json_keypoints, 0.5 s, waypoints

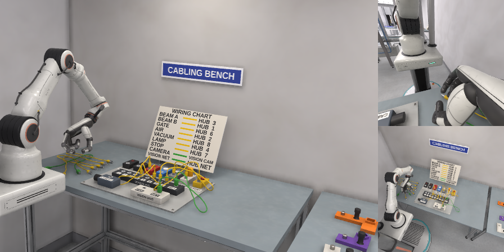R 435 85 109, -30 -43 -85, -83 56 0, 13, tips 24 43 154, 24 91 157, 9 62 105, -14 57 93, -30 55 85. Base. Camera -794 -1199 671, 85 47 -22, 50 -87 6
{"arm": {"points": [471.0, 137.1, 211.6, 449.0, 76.1, 109.3, 422.0, 94.5, 109.4], "thumb": [24.3, 42.6, 154.1], "index": [24.5, 90.9, 156.7], "middle": [9.2, 62.3, 104.7], "ring": [-14.2, 57.1, 93.5], "little": [-30.5, 55.5, 84.8]}, "base": [0.0, 0.0, 0.000]}

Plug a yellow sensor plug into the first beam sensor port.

{"arm": {"points": [453.5, 188.0, 154.1, 416.7, 135.8, 51.2, 395.7, 160.5, 51.4], "thumb": [24.4, 43.3, 154.4], "index": [24.5, 90.0, 156.1], "middle": [9.2, 62.4, 105.0], "ring": [-14.2, 57.2, 93.7], "little": [-29.5, 55.0, 84.7]}}
